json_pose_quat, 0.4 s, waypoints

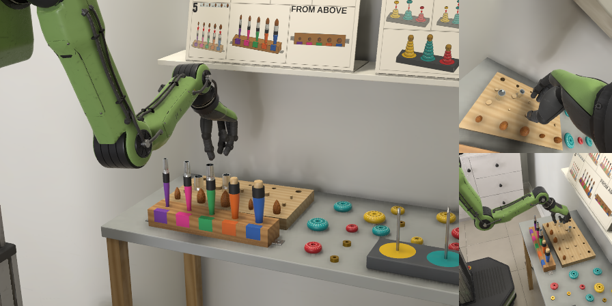R 554 -211 147, -1 0 -100, 98 -17 -1, 30, tips 15 24 124, 24 69 125, 6 69 125, -10 40 66. Base. Camera -969 -985 707, 85 42 -31, 43 -90 -3
{"arm": {"position": [0.554, -0.211, 0.147], "rotation": [0.005, -0.766, -0.643, 0.004], "gripper": 0.030, "thumb": [0.015, 0.024, 0.124], "index": [0.024, 0.069, 0.125], "middle": [0.006, 0.069, 0.125], "ring": [-0.010, 0.040, 0.066]}, "base": [0.000, 0.000, 0.000]}

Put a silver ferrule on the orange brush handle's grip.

{"arm": {"position": [0.626, -0.197, 0.081], "rotation": [0.000, -0.744, -0.668, 0.000], "thumb": [0.015, 0.024, 0.125], "index": [0.025, 0.069, 0.126], "middle": [0.006, 0.070, 0.126]}}
